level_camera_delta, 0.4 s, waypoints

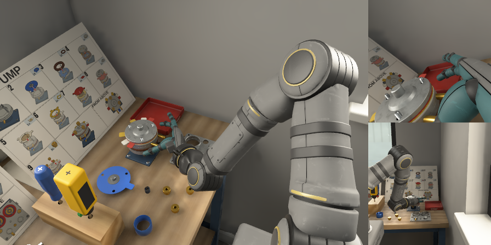R -104 561 536, -90 28 35, 36 1 93, 81, tips 1 -16 99, 22 121 81, 4 98 104. Base. Camera 638, -2 69 72, 100 3 0

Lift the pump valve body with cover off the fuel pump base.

R477501508500499500500t500500500i500499501
